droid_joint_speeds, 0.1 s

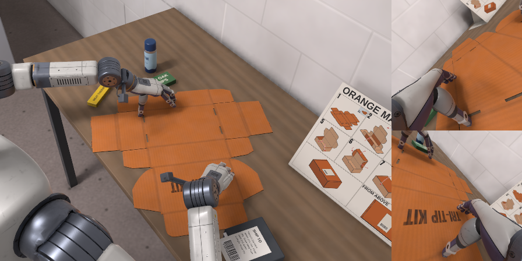R joints 7 50 -16 127 30 -66 30, 505 -261 848, 20 3 -98, 96 16 20, 96, tips 15 -12 123, 21 106 124, 4 106 125, -13 107 122, -28 104 102. L joints 66 31 -75 81 61 -41 10, 676 59 848, 16 -13 -98, -74 64 -21, 96, tips 16 12 123, 21 -106 124, 4 -106 125, -13 -107 122, -28 -104 102. Torso joints 646. Base. Camera -109 -531 1798, 60 33 -73, 54 -84 7

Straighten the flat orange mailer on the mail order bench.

[0.00, 0.00, 0.00, 0.00, 0.00, 0.00, 0.00, 0.00, 0.000, 0.000, 0.000, 0.000, 0.000, 0.000, 0.000, 0.000, 0.000, 0.000, 0.000, 0.000, 0.000, 0.000, 0.000, 0.00, 0.00, 0.00, 0.00, 0.00, 0.00, 0.00, 0.15, 0.254, -0.304, -0.119, 0.020, -0.095, -0.062, 0.000, -0.141, -0.040, -0.010, -0.090, -0.030, -0.020, -0.040, -0.030, 0.000, 0.000, 0.000, 0.00]
